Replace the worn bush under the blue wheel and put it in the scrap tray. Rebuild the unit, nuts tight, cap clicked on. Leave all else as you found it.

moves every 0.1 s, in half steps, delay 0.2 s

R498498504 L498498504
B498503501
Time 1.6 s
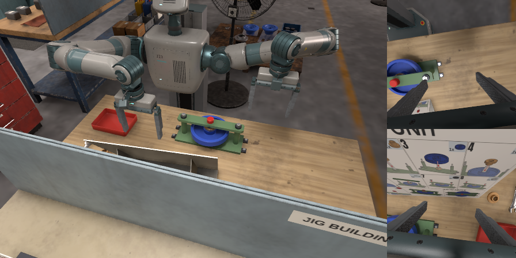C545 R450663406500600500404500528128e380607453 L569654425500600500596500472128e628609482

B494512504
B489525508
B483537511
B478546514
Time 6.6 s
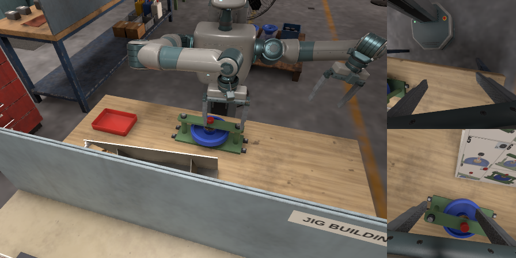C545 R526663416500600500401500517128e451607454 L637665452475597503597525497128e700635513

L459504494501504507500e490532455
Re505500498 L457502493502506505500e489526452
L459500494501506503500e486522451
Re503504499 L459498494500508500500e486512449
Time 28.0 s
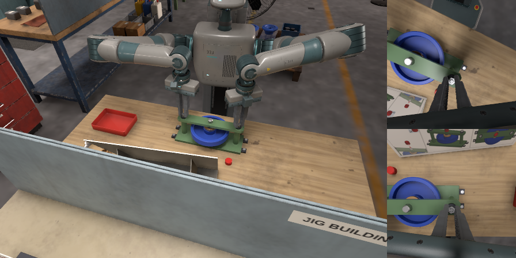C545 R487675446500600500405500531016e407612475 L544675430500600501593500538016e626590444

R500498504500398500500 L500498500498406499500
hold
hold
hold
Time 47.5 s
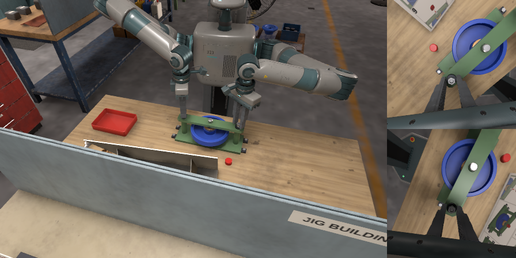C545 R487674446500600500503500400027e422574491 L544674429500600500438500579027e627624431

hold
R501498503500490500500 L502498501500490500500e499494502
R501498503500452500500 L502498501500450500500e505486504
R501498503500408500500 L501498503500408500500
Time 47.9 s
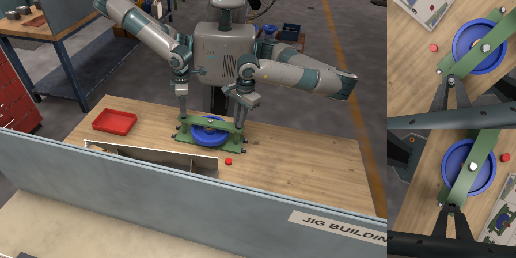C545 R487674446500600500503500400016e422574491 L544674429500600500438500579016e627625431

R501498503500376500500 L501498503500376500500
R501498503500362500500e468554474 L501498503500362500500e503470508
R501498503500360500500 L501498503498358499500
R501498503500358500500 L499498502498358499500
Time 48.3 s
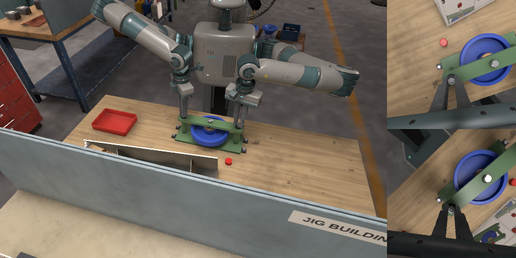C545 R487674446500600500550500413016e419578489 L544674429500600500408500540016e627622432

R501498503500358500500e475552477 L499498502498358499500e501468509
R501498503500358500500 L499498502500358500500
R501498503500358500500 L499498502500358500500
R501498503500358500500e482548480 L499498502498358499500e500466511
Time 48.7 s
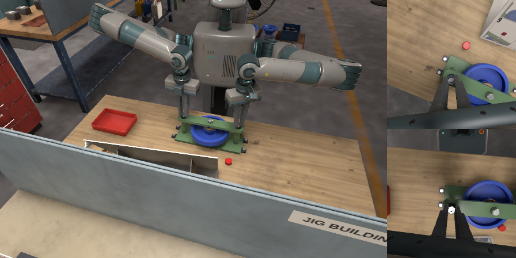C545 R487674446500600500599500485016e413589484 L544674429500600500412500453016e628615434

R501498503501358498500 L499498502498358499500
R501498503501358498500e485544483 L499498502498358499500
R501498503501358498500 L499498502500358500500e497466512
R501498503500358500500 L499498502500358500500
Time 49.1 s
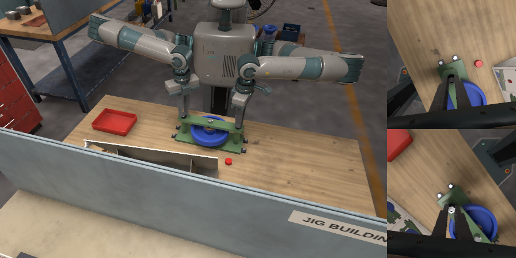C545 R487674446500600500585500553016e411594482 L544674429500600500463500407016e629611435

R501498503500358500500 L499498502500358500500e497462514
R501498503500356500500 L499498502500356500500
R501498503500356500500e492542484 L500498500498356499500
R501498503500358500500 L500498500498358499500e493460517
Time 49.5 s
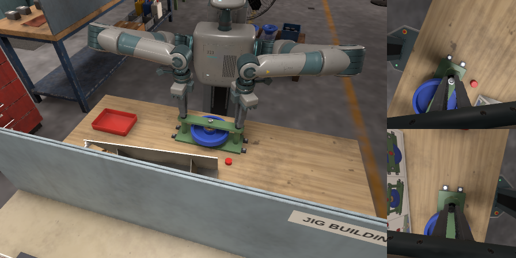C545 R487674446500600500521500598016e409601479 L544674429500600500542500409016e629605437

R501498503500358500500 L500498500498358499500
R501498503500358500500 L500498500498358499500
R501498503500358500500e497538486 L500498500498358499500e488456519
R501498503500358500500 L500498500498358499500
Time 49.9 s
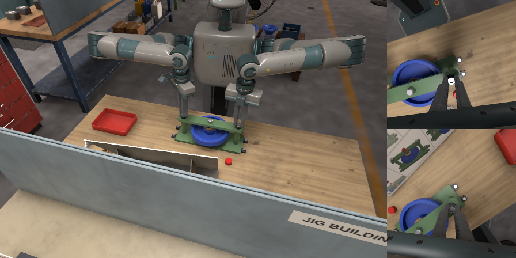C545 R487674446500600500444500583016e408608477 L544674430500600500594500467016e628598440

R501498503500358500500 L500498500498358499500
R501498503500358500500e500536485 L500498500498356499500e484454524
R501498503500358500500 L500498500498356499500
R501498503500368500500 L500498500498368499500e479452526
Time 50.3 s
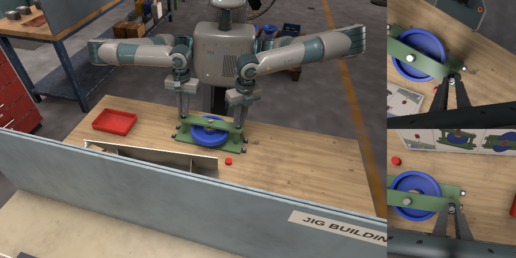C545 R487674446500600500401500517016e407614475 L544674430500600501589499545016e626591444

R501498503500406500500 L500498500498406499500
R501498503500448500500
hold
hold
